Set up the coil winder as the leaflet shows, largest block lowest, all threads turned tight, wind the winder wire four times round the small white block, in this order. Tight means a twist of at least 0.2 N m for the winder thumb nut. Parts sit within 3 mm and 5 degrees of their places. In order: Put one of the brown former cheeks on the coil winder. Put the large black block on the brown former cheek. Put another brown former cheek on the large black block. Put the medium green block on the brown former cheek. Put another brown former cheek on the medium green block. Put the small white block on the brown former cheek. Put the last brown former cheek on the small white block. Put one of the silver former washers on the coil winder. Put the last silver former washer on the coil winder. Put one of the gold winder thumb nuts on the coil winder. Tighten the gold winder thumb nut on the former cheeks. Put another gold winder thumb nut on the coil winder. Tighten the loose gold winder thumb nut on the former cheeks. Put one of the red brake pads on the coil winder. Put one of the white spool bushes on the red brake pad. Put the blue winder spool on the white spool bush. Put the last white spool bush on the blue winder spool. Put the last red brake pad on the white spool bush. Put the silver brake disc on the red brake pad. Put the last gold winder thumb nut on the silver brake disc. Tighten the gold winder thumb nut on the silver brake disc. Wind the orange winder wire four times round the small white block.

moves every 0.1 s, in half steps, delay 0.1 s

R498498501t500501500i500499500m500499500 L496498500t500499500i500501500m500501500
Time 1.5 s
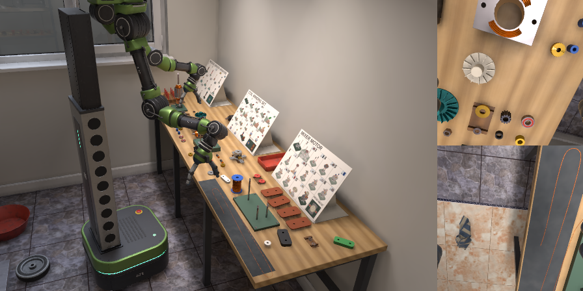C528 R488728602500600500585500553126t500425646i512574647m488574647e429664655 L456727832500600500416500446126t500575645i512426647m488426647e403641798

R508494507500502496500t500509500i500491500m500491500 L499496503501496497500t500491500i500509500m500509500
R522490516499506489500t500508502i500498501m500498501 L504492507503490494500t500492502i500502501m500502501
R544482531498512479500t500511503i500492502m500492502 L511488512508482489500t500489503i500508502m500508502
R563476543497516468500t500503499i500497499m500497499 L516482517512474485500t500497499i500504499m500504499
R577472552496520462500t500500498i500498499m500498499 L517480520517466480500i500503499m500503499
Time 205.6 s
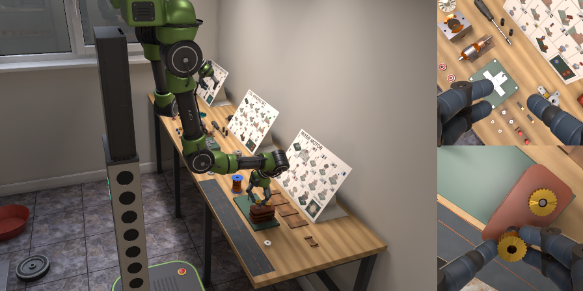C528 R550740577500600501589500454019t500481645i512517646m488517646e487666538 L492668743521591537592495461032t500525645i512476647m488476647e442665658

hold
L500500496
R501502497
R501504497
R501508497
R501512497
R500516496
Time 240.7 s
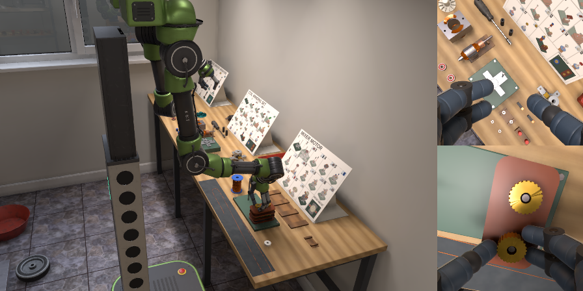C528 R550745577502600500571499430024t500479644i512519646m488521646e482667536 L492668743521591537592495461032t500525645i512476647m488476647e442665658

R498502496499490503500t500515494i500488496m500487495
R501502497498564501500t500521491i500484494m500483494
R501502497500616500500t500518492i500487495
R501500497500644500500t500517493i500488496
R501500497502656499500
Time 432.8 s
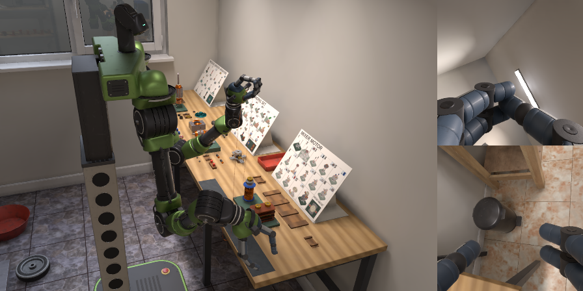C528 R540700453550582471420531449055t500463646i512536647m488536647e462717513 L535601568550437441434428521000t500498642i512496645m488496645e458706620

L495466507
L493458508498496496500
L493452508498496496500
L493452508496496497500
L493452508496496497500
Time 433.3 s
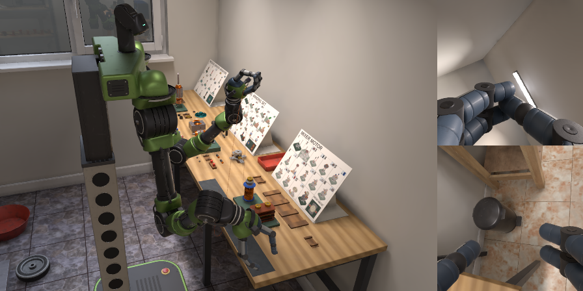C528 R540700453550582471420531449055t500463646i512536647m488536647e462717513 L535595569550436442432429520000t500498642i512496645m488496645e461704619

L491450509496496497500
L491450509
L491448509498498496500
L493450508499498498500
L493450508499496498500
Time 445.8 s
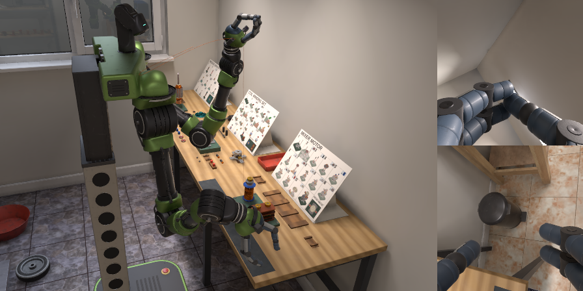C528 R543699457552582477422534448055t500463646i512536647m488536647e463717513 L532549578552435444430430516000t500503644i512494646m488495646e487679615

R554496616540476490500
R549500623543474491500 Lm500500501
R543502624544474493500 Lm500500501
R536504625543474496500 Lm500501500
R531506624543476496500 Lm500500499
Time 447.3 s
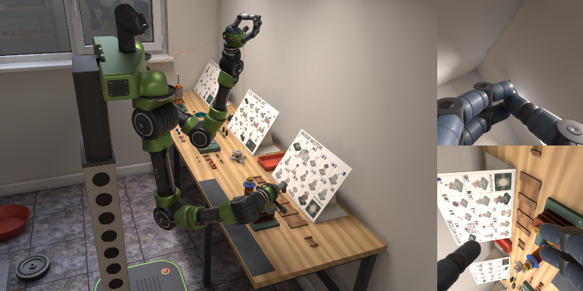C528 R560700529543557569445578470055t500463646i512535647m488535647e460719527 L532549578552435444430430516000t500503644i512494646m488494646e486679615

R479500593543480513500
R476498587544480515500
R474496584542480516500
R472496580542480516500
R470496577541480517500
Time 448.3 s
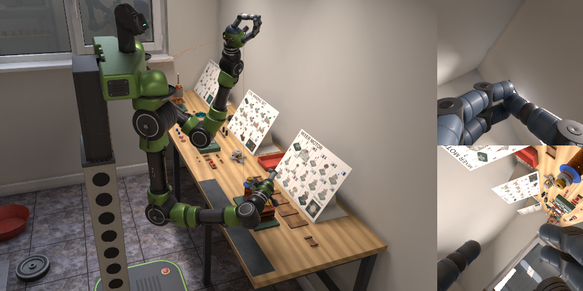C528 R550699563511512599432573499055t500463646i512535647m488535647e451720533 L532549578552435444430430516000t500503644i512494646m488494646e486679615

R465500550538480525500
R468500546536480526500
R468502542536480526500
R469504539536482526500
R469504536535482529500
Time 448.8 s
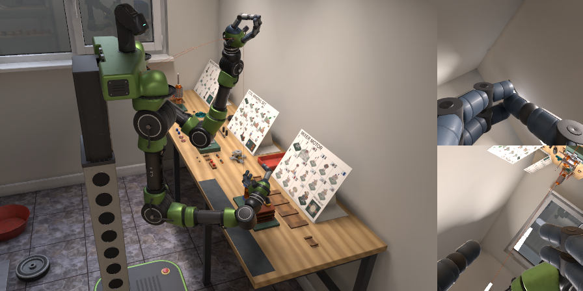C528 R544699573497486599420559506055t500463646i512535647m488535647e446720534 L532549578552435444430430516000t500503644i512494646m488494646e486679615

R470504534535482529500
R472504528533482528500
R475506525529484525500
R480504517523488522500
R486504512517490516500
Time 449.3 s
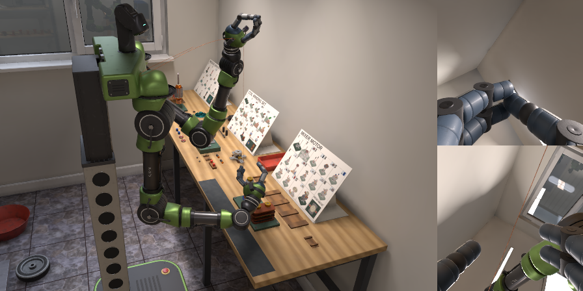C528 R538699579490461591409541508055t500463646i512535647m488535647e442720534 L532549578552435444430430516000t500503644i512494646m488494646e486679615

R490502507510494511500
hold
hold
R496498502
hold
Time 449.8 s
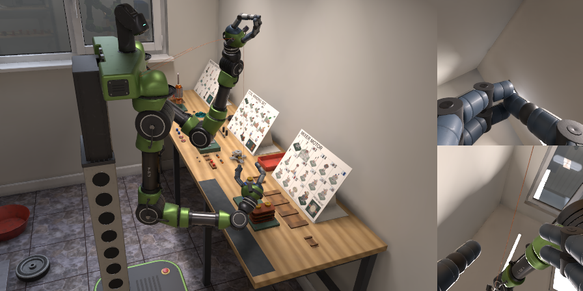C528 R537700581490453588406533507055t500463646i512535647m488535647e440719534 L532549578552435444430430516000t500503644i512494646m488494646e486679615

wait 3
R496496505
R494492505
hold
R496494505
hold
hold
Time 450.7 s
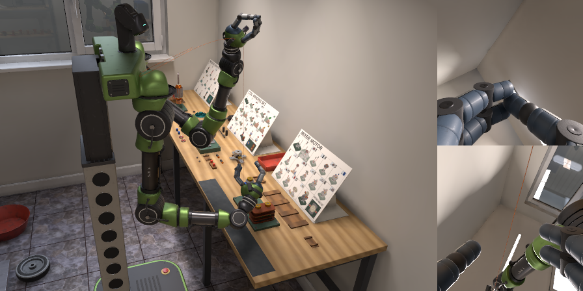C528 R537699581490453588406533507055t500463646i512535647m488535647e440719534 L532549578552435444430430516000t500503644i512494646m488494646e486679615

hold
L496500497509504504500
L496506493516508510500
L494512489524512517500
L493516488532514522500
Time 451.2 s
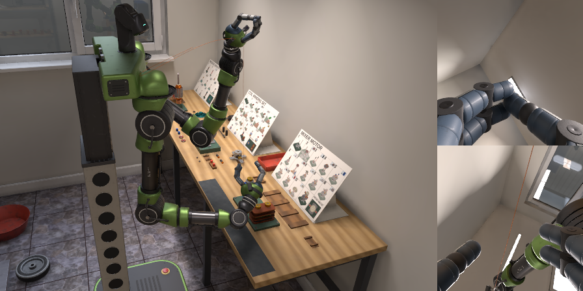C528 R537699582490453588406533507055t500463646i512535647m488535647e440719534 L532550577552439440432428514000t500503644i512494646m488494646e487678615

L493516488534516525500
L495514491534516525500
L495496496524512519500
L496476500
L496458502
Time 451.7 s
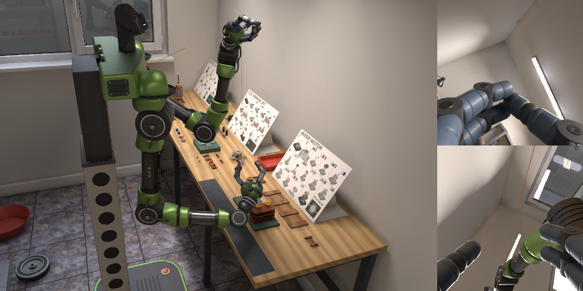C528 R537699582490453588406533507055t500463646i512535647m488535647e440719534 L531553575553460425444417505000t500503644i512494646m488494646e491674620

L497452504
L497450504
L498452505
L498456505
L498464505
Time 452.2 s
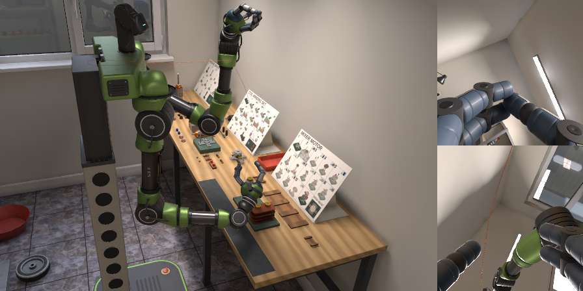C528 R536699582490453588406533507055t500463646i512535647m488535647e440719534 L532544575552462424446416504000t500503644i512494646m488494646e496665620

L496476505
hold
hold
hold
hold
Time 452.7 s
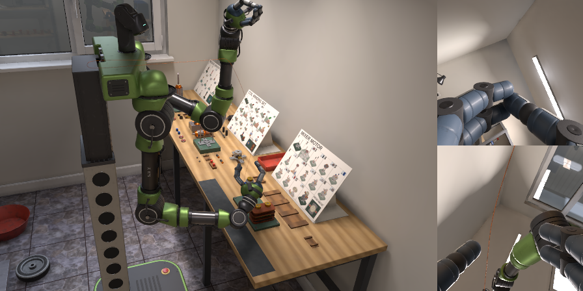C528 R537699582490453588406533507055t500463646i512535647m488535647e440719534 L532540575553462424446416504000t500503644i512494646m488494646e498661620

hold
hold
hold
hold
hold
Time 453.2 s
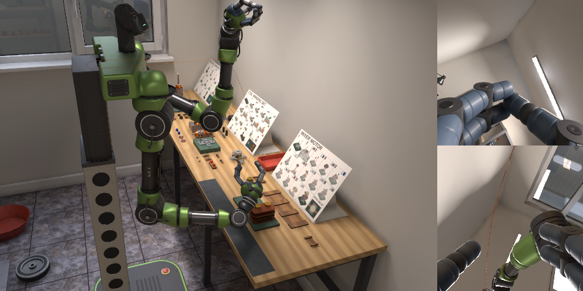C528 R537699582490453588406533507055t500463646i512535647m488535647e440719534 L532540575553462424446416504000t500503644i512494646m488494646e498661620

hold
hold
hold
hold
hold
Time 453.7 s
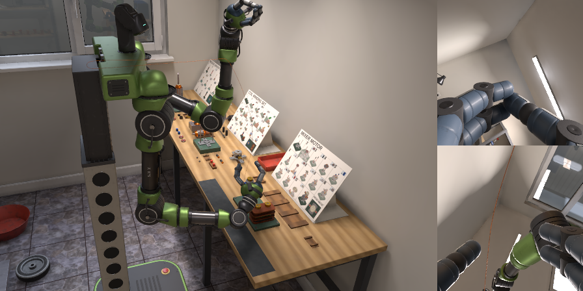C528 R537699582490453588406533507055t500463646i512535647m488535647e440719534 L532540575553462424446416504000t500503644i512494646m488494646e498661620

L482508514501504502500
L469520527503508501500t500510502i500491501m500492501
L455532544504512503500t500525503i500481502m500477502
L449540554504514503500t500536502i500467501m500471501
L444542557504516503500i500474500m500470500
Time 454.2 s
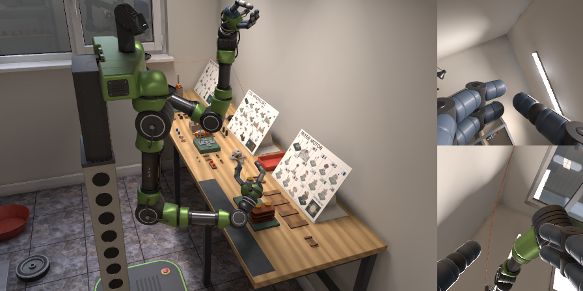C528 R537699582490453588406533507055t500463646i512535647m488535647e440719534 L528544579550464421447415505017t500517646i512483648m488482648e497663623

L441544556504518503500t500521499i500479499m500480499
L441548551504518503500
L442552549504518503500i500494499
L442556540505518504500
L442560531505520504500
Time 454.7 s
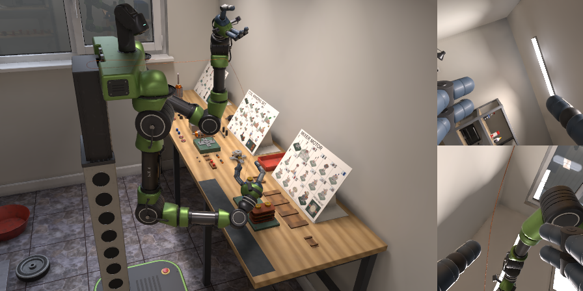C528 R536699582490453588406533507055t500463646i512535647m488535647e440719534 L517554590541467415450414509069t500544646i512458647m488458647e494672635

L444564518505520504500
L447568510505522504500
L448572500505520504500
L450574495505520504500
L451574492505520504500
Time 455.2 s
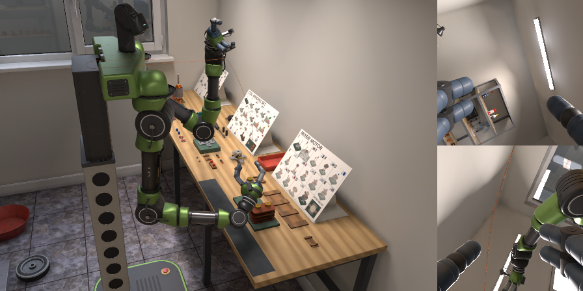C528 R536699582490453588406533507055t500463646i512535647m488535647e440719534 L506568593530471409454412513070t500544646i512457647m488457647e486683641

L452572491505520504500
L458564493504518503500
L465552494504516503500
L475532495
hold
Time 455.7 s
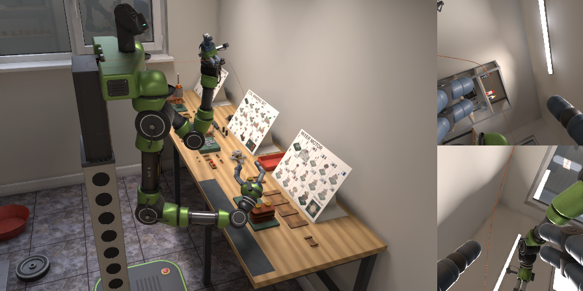C528 R536699582490453588406533507055t500463646i512535647m488535647e440719534 L498581591519473406458411517070t500544646i512457647m488457647e476695640

hold
hold
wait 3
L497500481t500492500i500505500m500505500
L497502461t500490500
L498502440t500496500i500505500
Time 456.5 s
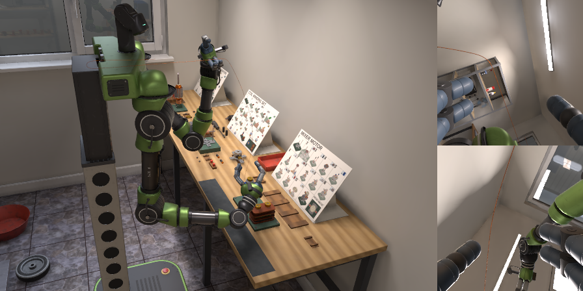C528 R536699582490453588406533507055t500463646i512535647m488535647e440719534 L497582591518474405459410517068t500543646i512458647m488458647e474696640

L499502433t500496500i500505500m500505500
L500502430i500505500m500505500
L501500434t500497500i500501500m500502500
L502496440t500490498i500506499m500506499
L502492447t500497499i500502499m500502499
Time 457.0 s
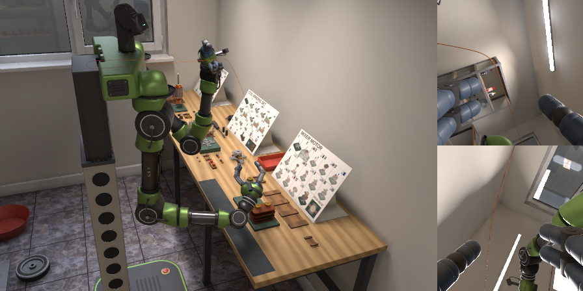C528 R536699582490453588406533507055t500463646i512535647m488535647e440719534 L497583578518474405459410517053t500535646i512465647m488465647e473697630

L502490452t500501500i500502500m500501500
L504488455
L506488456
L505486457
L506486456
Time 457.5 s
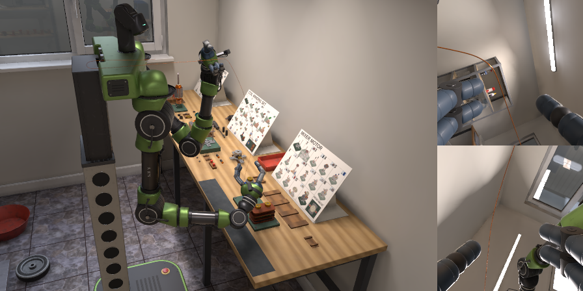C528 R537699582490453588406533507055t500463646i512535647m488535647e440719534 L498581567518474405459410517050t500533646i512467646m488467647e474695622

L505486457
L505488457
L503488462
L501492472
hold
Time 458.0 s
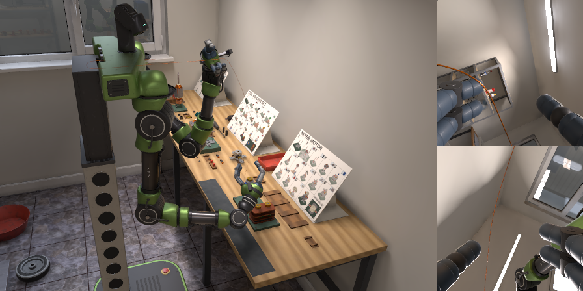C528 R537699582490453588406533507055t500463646i512535647m488535647e440719534 L500579558518474405459410517050t500534646i512467646m488466647e475692616

hold
L496498502t500496500i500504500m500504500
Lt500495500i500505500m500505500
Lt500495500i500505500m500505500
Lt500495500i500505500m500505500
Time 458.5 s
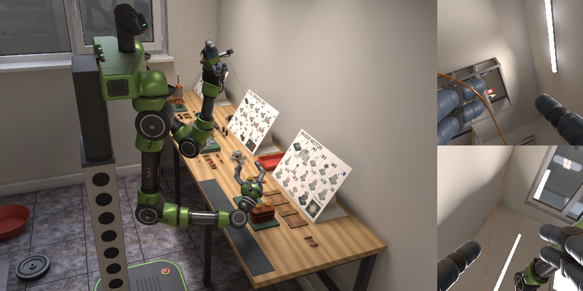C528 R537699582490453588406533507055t500463646i512535647m488535647e440719534 L501578556518474405459410517045t500531646i512470646m488469647e475691614

Lt500495500i500505500m500505500
Lt500495500i500505500m500505500
Lt500495500i500505500m500505500
Lt500495500i500505500m500505500
Lt500495500i500505500m500505500
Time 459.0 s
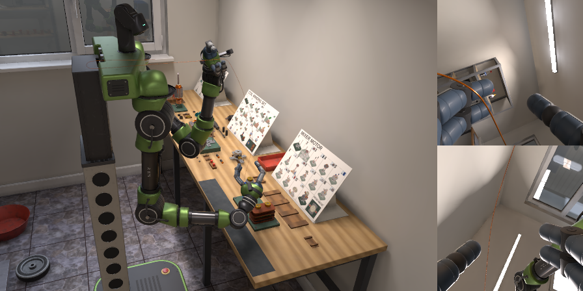C528 R537699582490453588406533507055t500463646i512535647m488535647e440719534 L501578556518474405459410517031t500524646i512477646m488476647e475691614

Lt500495500i500505500m500505500
Lt500495500i500505500m500505500
Lt500495500i500505500m500505500
Lt500495500i500505500m500505500
Lt500495500i500505500m500505500
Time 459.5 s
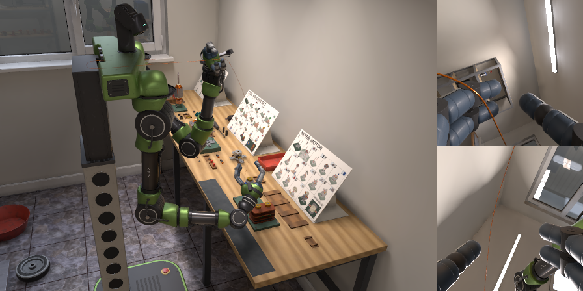C528 R537699582490453588406533507055t500463646i512535647m488535647e440719534 L501578556518474405459410517016t500517646i512484646m488483647e475691614

Lt500495500i500505500m500505500
Lt500495500i500505500m500505500
Lt500495500i500505500m500506500
Lt500495500i500505500m500506500
Lt500496500i500505500m500506500
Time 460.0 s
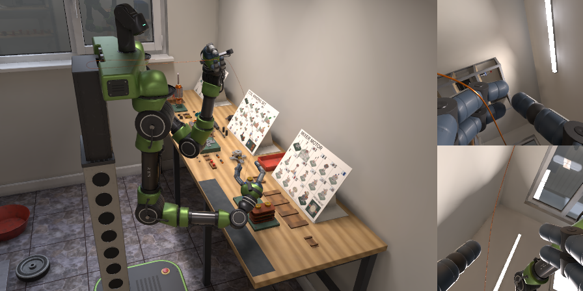C528 R537699582490453588406533507055t500463646i512535647m488535647e440719534 L501578556518474405459410517002t500509646i512491647m488490647e475691614

Lt500496499i500503499m500503499
Lt500489495i500508497m500508496
Lt500484491i500512494m500512494
Lt500481489i500515493m500515493
Lt500489494i500509496m500509496
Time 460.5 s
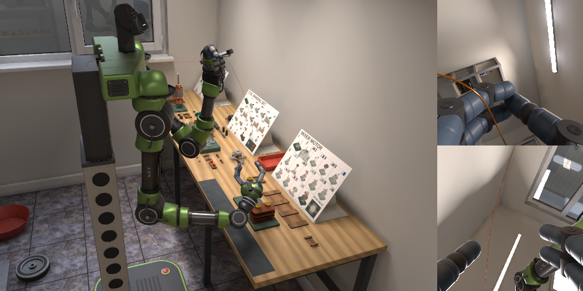C528 R537699582490453588406533507055t500463646i512535647m488535647e440719534 L501578556518474405459410517000t500503644i512496646m488496646e475691614

Lt500496499i500503499m500503499
Lt500501500i500499500m500499500
Lt500501500
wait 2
L501494493496496497500i500501500m500501500
L507488483493490495500
L514482470487482493500t500499500
L518476466484476490500
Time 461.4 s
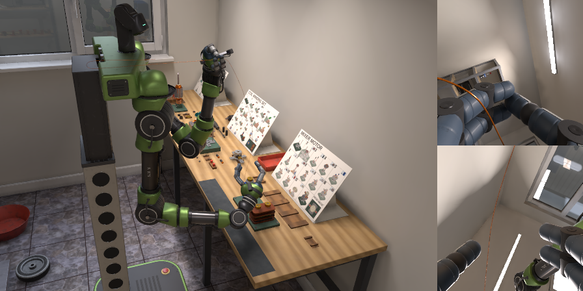C528 R537699582490453588406533507055t500463646i512535647m488535647e440719534 L501578555520472406457411517000t500504644i512495646m488495646e475691613

L522470473484476490500
L525466487486478491500
L527460504489482492500
L527456517492484493500
L528454524495486494500t500498499i500502499m500502499
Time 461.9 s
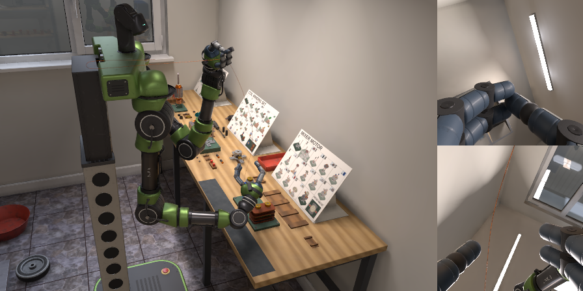C528 R536699581490453588406533507055t500463646i512535647m488535647e440719534 L507572551531462413450416519000t500504644i512495646m488495646e474690607

L526454525495486494500t500491496i500508497m500508497
L526454525495486494500t500483490i500514493m500514493
L526454525495484496500t500480488i500516492m500516492
L527454526497486495500i500515492
L527454529498486496500m500515492
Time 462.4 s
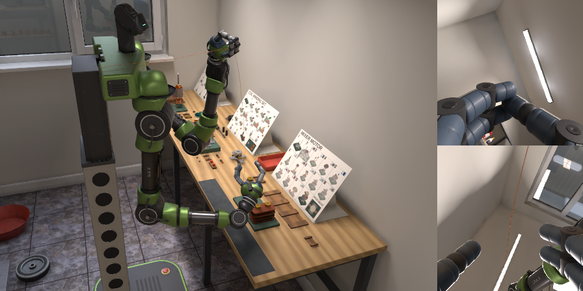C528 R537699582490453588406533507055t500463646i512535647m488535647e440719534 L513563555538457418444419517000t500501643i512497645m488497645e480683607

L526456532500486496500
L527456533501486497500
L525456534501488497500
L526458532502488499500
L524456533501488497500
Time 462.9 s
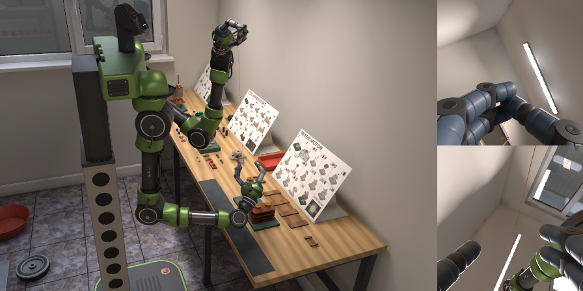C528 R537699582490453588406533507055t500463646i512535647m488535647e440719534 L520554561544456422441420511000t500500643i512497645m488498645e487676610

L524458533501486497500
L522462529501488497500
L517468525
L508480516500494500500
hold
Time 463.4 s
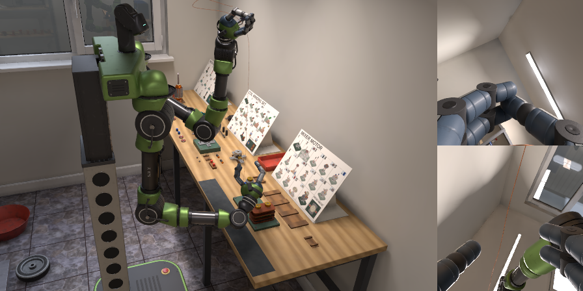C528 R537699582490453588406533507055t500463646i512535647m488535647e440719534 L526546567550456425439421506000t500500643i512497645m488498645e492669613

L497496504
hold
hold
hold
hold
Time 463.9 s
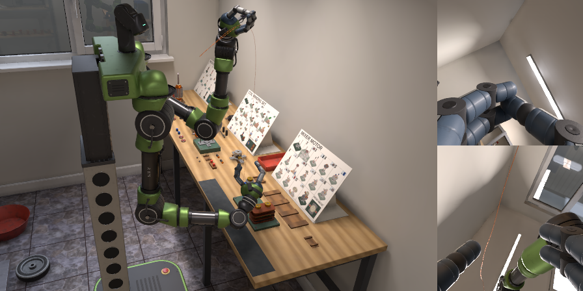C528 R536699582490453588406533507055t500463646i512535647m488535647e440719534 L526545568551456426439421505000t500500643i512497645m488498645e493668613

hold
hold
hold
hold
hold
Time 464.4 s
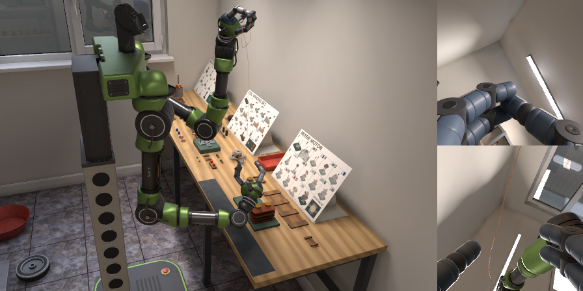C528 R537699582490453588406533507055t500463646i512535647m488535647e440719534 L526545568551456426439421505000t500500643i512497645m488498645e493668613

hold
hold
hold
hold
hold
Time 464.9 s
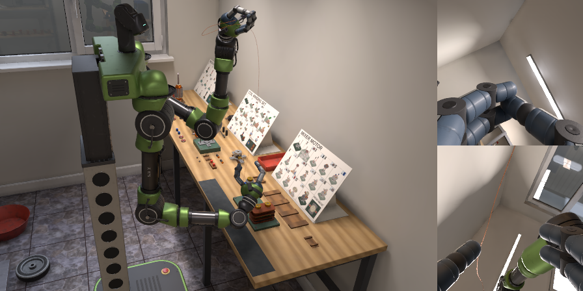C528 R537699582490453588406533507055t500463646i512535647m488535647e440719534 L526545568551456426439421505000t500500643i512497645m488498645e493668613

hold
L499490507
L501482511
L504474516
L506468520
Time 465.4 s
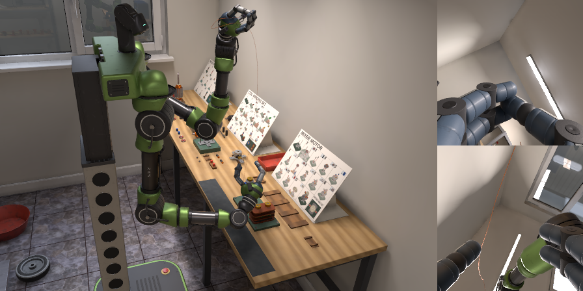C528 R537699582490453588406533507055t500463646i512535647m488535647e440719534 L527544568551456426439421505000t500500643i512497645m488498645e493667613

L508464523
L508462523
L508460523
L508460523
L509460522
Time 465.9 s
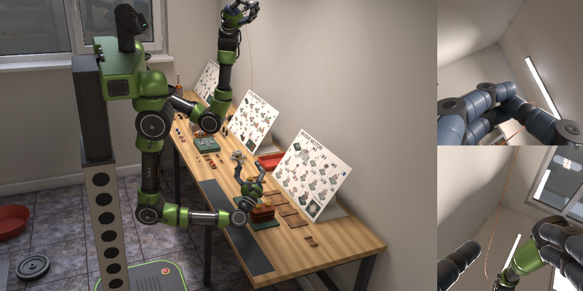C528 R537699582490453588406533507055t500463646i512535647m488535647e440719534 L529537572551456426439421505000t500500643i512497645m488498645e497660616

L509462522
L510462524
L508462523
L507466521
L505470518
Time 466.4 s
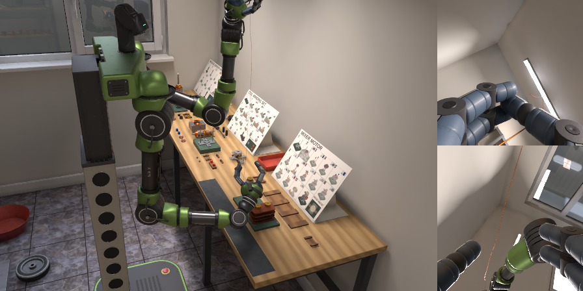C528 R537699582490453588406533507055t500463646i512535647m488535647e440719534 L532530576551456426439421505000t500500643i512497645m488498645e500653619

hold
hold
hold
hold
hold
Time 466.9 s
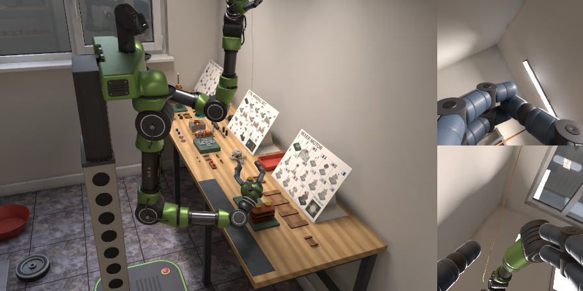C528 R537699582490453588406533507055t500463646i512535647m488535647e440719534 L533526578551456426439421505000t500500643i512497645m488498645e502649621

L495498503
hold
hold
hold
hold
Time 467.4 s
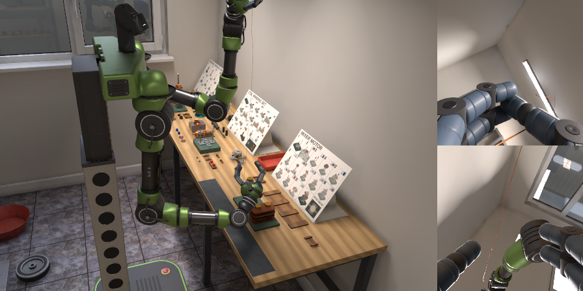C528 R537699582490453588406533507055t500463646i512535647m488535647e440719534 L533526578551456426439421505000t500500643i512497645m488498645e502649621

hold
hold
hold
hold
hold
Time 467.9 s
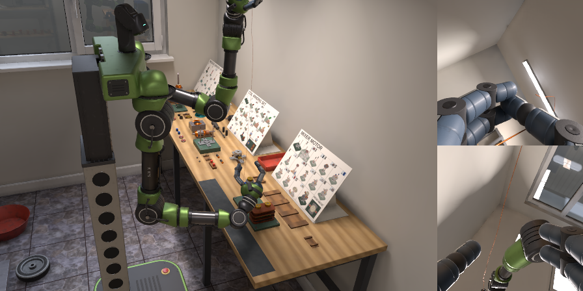C528 R537699582490453588406533507055t500463646i512535647m488535647e440719534 L533526578551456426439421505000t500500643i512497645m488498645e502649621

hold
hold
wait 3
R496506514493500499500
R495514530486500498500
R492524549478500496500
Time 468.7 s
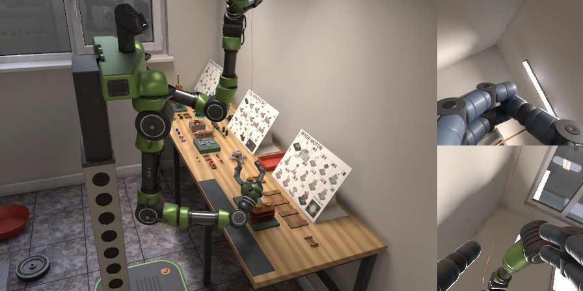C528 R536699582490454588406533506055t500463646i512535647m488535647e440719534 L533526578551456426439421505000t500500643i512497645m488498645e502649621

R491530561470500495500
R492532567468500494500
R492532567466500495500
R494528557471500497500
R494522544478500498500
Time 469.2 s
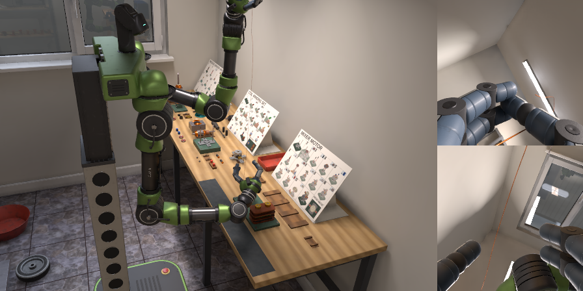C528 R536706595488473596407536499055t500463646i512535647m488535647e440719533 L533526578551456426439421505000t500500643i512497645m488498645e502649621

R494512528487500498500
R496506514
hold
hold
hold
R504490520
